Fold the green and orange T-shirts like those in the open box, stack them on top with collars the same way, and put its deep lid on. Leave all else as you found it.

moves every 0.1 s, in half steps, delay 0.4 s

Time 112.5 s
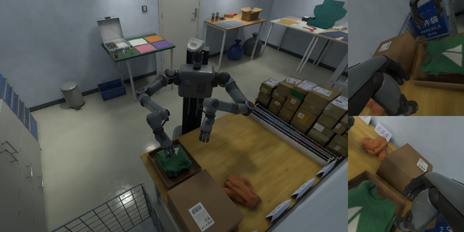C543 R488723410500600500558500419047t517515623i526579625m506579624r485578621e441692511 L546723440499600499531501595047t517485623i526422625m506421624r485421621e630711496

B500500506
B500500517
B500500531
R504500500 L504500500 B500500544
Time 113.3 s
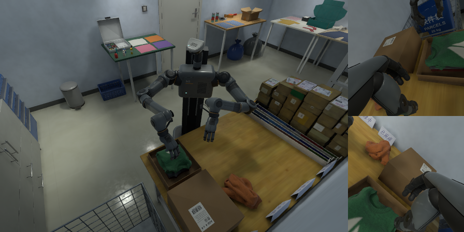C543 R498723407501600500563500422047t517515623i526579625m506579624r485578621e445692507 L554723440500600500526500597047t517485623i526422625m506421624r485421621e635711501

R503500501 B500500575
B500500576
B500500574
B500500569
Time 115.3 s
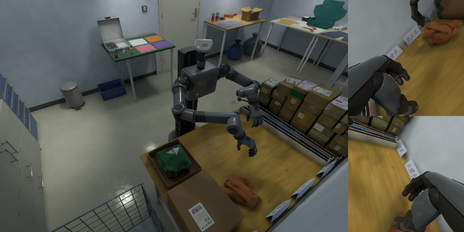C543 R605723412500600500596500471047t517515623i526579625m506579624r485578621e507692463 L633722471500600500467500594047t517485623i526422625m506421624r485421621e666711567

R461520456492522503500
R462522455490524504500
R465524458489524502500
R467528462489522502500
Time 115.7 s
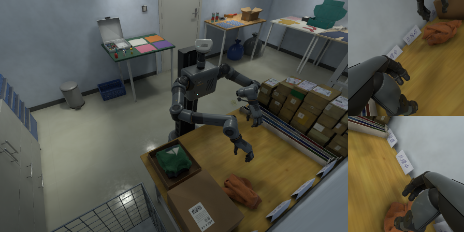C543 R598725403498600495591499458047t517515623i526579625m506579624r485578621e503692464 L633722471500600500467500594047t517485623i526422625m506421624r485421621e666711567

R468530464492522503500
R471530464492522503500
R473532468490520504500
R474536469493516504500
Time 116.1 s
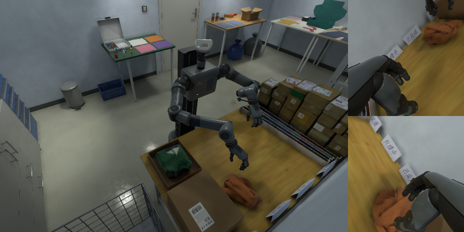C543 R590730393495599489582497443047t517515623i526579625m506579624r485578621e500694464 L633722471500600500467500594047t517485623i526422625m506421624r485421621e666711567

R474538469495510503500e501510502
R475544471495508503500e501510502
R476548473496508505500
R480552475496508505500
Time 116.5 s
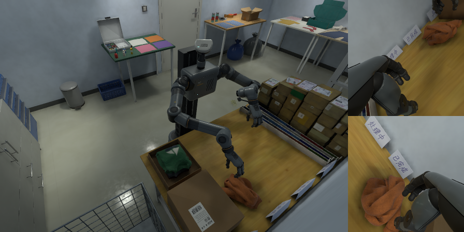C543 R584737385491598484572495431047t517515623i526579625m506579624r485578621e499697465 L633722471500600500467500594047t517485623i526422625m506421624r485421621e666711567

R482554476496508505500
R483552480498506504500
R486546485497504502500
R491534489497504502500
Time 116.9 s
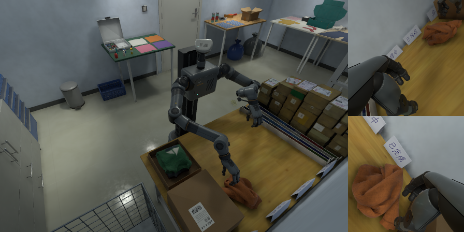C543 R578747378487597482567495426047t517515623i526579625m506579624r485578621e500700465 L633722471500600500467500594047t517485623i526422625m506421624r485421621e666711567

R496524493498504501500
R498512497
hold
R498500501
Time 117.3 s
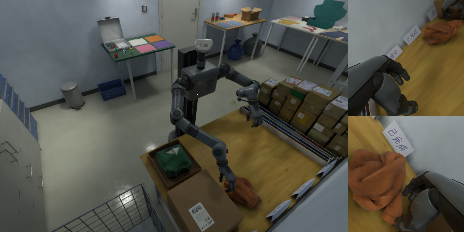C543 R575758374484597480564495424047t517515623i526579625m506579624r485578621e503704466 L633723471500600500467500594047t517485623i526422625m506421624r485421621e666711567

hold
hold
hold
R500504496
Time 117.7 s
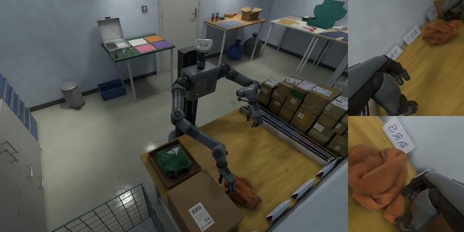C543 R574760374483596480563495423047t517515623i526579625m506579624r485578621e504706466 L633722471500600500467500594047t517485623i526422625m506421624r485421621e666711567

R499512491
R498520489501500502500
R498524489
R500526493501500502500
R500528496
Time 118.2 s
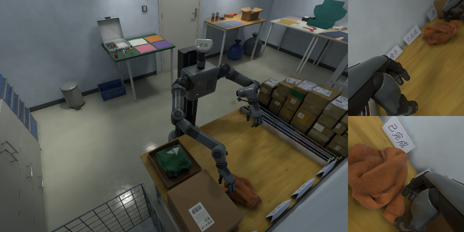C543 R574761373483596480563495423047t517515623i526579625m506579624r485578621e504706466 L633722471500600500467500594047t517485623i526422625m506421624r485421621e666711567

R499526498
R498524501
R500518500
R500512500
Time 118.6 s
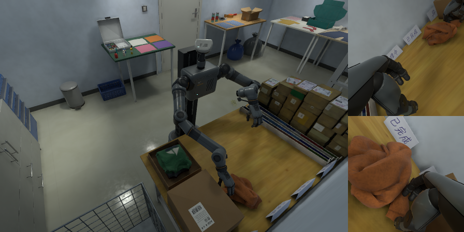C543 R574766371482596481563497423047t517515623i526579625m506579624r485578621e508708466 L633722471500600500467500594047t517485623i526422625m506421624r485421621e666711567

hold
R498506501
hold
hold
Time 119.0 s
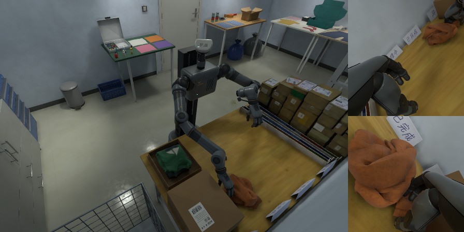C543 R574771371482596481563496423047t517515623i526578624m506579624r485578621e510710467 L633722471500600500467500594047t517485623i526422625m506421624r485421621e666711567

Ri500499500
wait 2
R500508500t500503500i500497500m500497500r500497500
R498510501t500505500i500496500m500495500r500495500
R498510501i500496500m500495500
Rt500504500i500496500m500495500r500495500
Rt500503500i500496500m500495500r500495500
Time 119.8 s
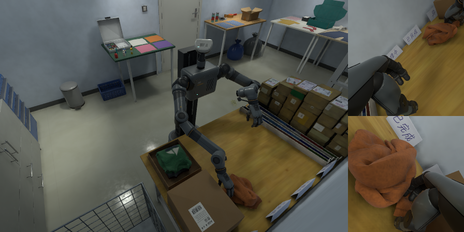C543 R574771371482596480563496423047t517515623i526578624m506579624r485578621e510710467 L633722471500600500467500594047t517485623i526422625m506421624r485421621e666711567

Rt499503500i500496500m500495500r500495500
Rt499504500i500496500m500495500r500495500
Rt500504500i500496500m500495500r500495500
Rt500504500i500496500m500495500r500495500
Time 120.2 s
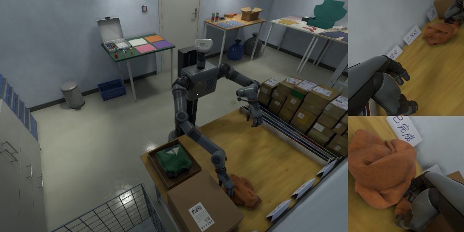C543 R574771371483596480563495423038t517520623i526576624m506572625r485572621e510710467 L633722471500600500467500594047t517485623i526422625m506421624r485421621e666711567

Rt500504500i500496500m500495500r500495500
Rt500504500i500495500m500495500r500495500
Rt500504500i500501500m500495500r500495500
Rt500504500i500501500m500494500r500495500
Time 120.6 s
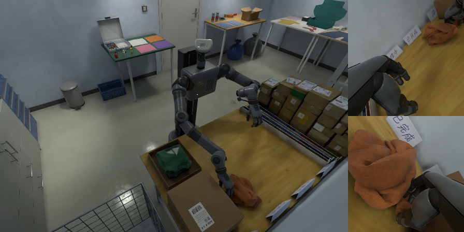C543 R574771371483596480563495423030t517524624i526575625m506566625r486566621e510710467 L633722471500600500467500594047t517485623i526422625m506421624r485421621e666711567

Rt500504500m500494500r500495500
Rt500504500m500494499r500495500
Rt500504500m500494499r500495500
Rt500505500m500494500r500495500
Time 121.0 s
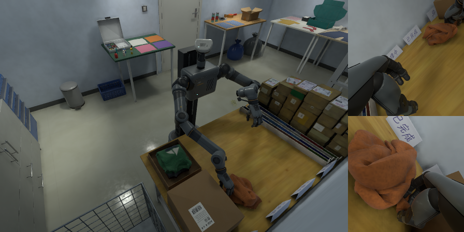C543 R574771371483596480563495423022t517529624i526574625m506560625r486559621e510710467 L633722471500600500467500594047t517485623i526422625m506421624r485421621e666711567

Rt500505500m500495500r500494500
Rt500505500m500494499
Rt500506500m500495499
Rt500506499
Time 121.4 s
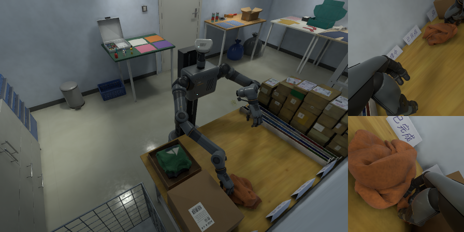C543 R574771371483596480563495423014t517533624i526574624m506554625r487553621e510710467 L633722471500600500467500594047t517485623i526422625m506421624r485421621e666711567

Rt500508499m500497498
Rt501513496i500495500m500493497r499507500
Rt503523491i499488498m500490495
Rt504530485i499483496m500486493
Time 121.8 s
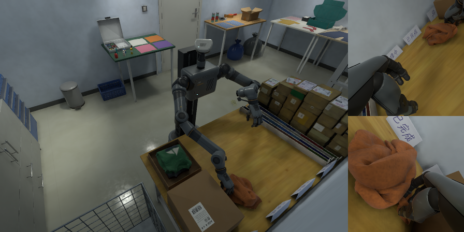C543 R574771371483596480563495423010t517536625i526574624m506552626r487548621e510710467 L633722471500600500467500594047t517485623i526422625m506421624r485421621e666711567

R497506502r500501500
R498496504t502524488
R499484506
R501466506
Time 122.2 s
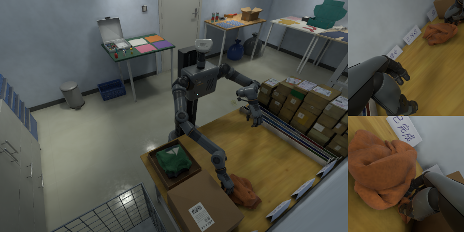C543 R574771371483596480563495423001t518543623i526569624m506553627r487554621e510710467 L633722471500600500467500594047t517485623i526422625m506421624r485421621e666711567

R504454510e480476494
R503452512502500499500e475474497
R503456517502498496500e475482497
R504458518501498494500e473484498
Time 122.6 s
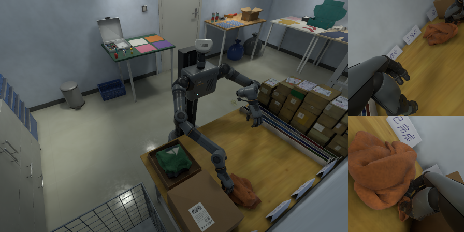C543 R574769372482596481563496423000t519547622i525566623m506553627r487554621e509710467 L633723471500600500467500594047t517485623i526422625m506421624r485421621e666711567

R506458520501498494500
R507458522501496494500
R507460526501496494500
R509462530501496494500
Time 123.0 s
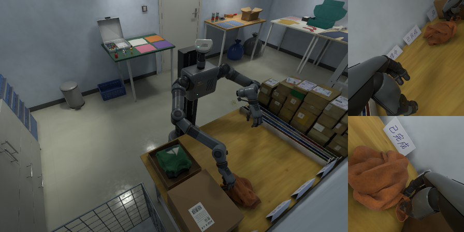C543 R575759375484597481564496423000t519547622i525566623m506553627r487554621e504705466 L633722471500600500467500594047t517485623i526422625m506421624r485421621e666711567

R509464530501496494500
R508468528
R509474525501498497500
R507482519501498497500
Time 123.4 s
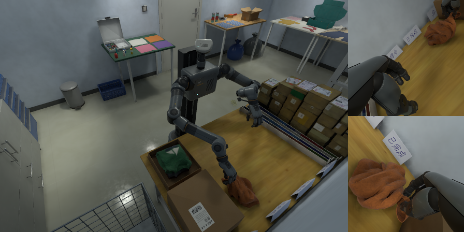C543 R576750380489598481565493425000t519547622i525566623m506553627r487554621e498702466 L633722471500600500467500594047t517485623i526422625m506421624r485421621e666711567

R506488513501498497500
R501492506
R499498503
hold
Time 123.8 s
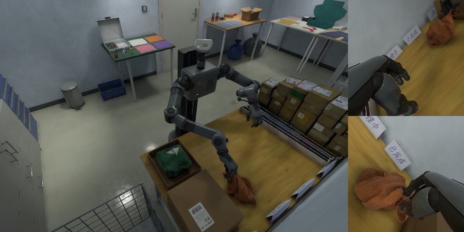C543 R578744386492598481567492426000t519547622i525567623m506553627r487554621e493700466 L633722471500600500467500594047t517485623i526422625m506421624r485421621e666711567

hold
hold
hold
hold
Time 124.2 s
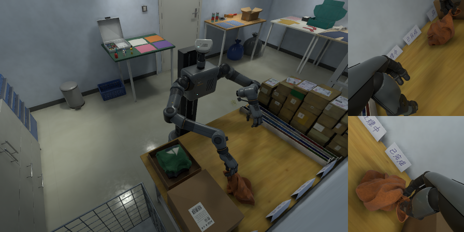C543 R579743387493598482567491426000t519547622i525567623m506553627r487554621e492700467 L633722471500600500467500594047t517485623i526422625m506421624r485421621e666711567

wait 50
R505484504500496496500
R511466510499490491500
R513446518499484487500
R517434523499480484500
R518428524498478482500e476470503
R518428524498478482500e479472504
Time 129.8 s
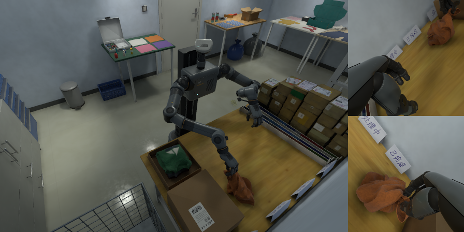C543 R580740387495598481569489428000t519547622i525567623m506553627r487554621e491699467 L633723471500600500467500594047t517485623i526422625m506421624r485421621e666711567

R518428524498480482500
R516430525500480481500
R514430526500478481500
R516430525498478482500
